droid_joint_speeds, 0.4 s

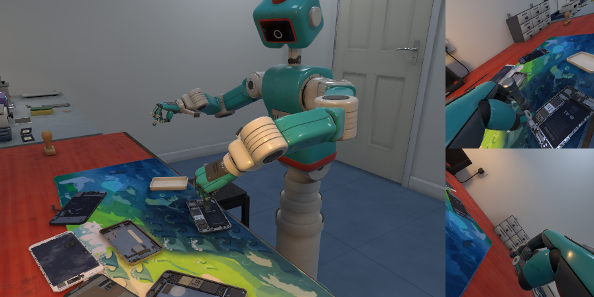R joints 13 64 -3 132 15 -47 53, 409 -220 864, 67 3 -74, 74 4 67, 0, tips 14 29 53, 12 32 82, 4 29 49, -6 27 43, -15 25 40. L joints 100 48 -93 45 134 -64 -23, 476 226 835, -17 -48 -86, -94 34 -1, 4, tips 11 -21 83, 10 -41 83, 4 -29 42, -6 -27 38, -14 -27 34. Torso joints 208. Camera 745 728 1108, -49 -81 -31, -85 52 -1

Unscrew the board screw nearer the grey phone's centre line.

[0.00, 0.00, 0.00, 0.00, 0.00, 0.00, 0.00, 1.00, 0.000, 0.000, 0.000, 0.000, 0.000, 0.000, 0.000, 0.000, 0.000, 0.000, 0.000, 0.000, 0.000, 0.000, 0.000, 0.01, -0.05, -0.02, -0.06, -0.04, -0.01, -0.01, 1.00, 0.000, 0.000, 0.000, 0.000, 0.000, 0.000, 0.000, 0.000, 0.000, 0.000, 0.000, 0.000, 0.000, 0.000, 0.000, 0.000]
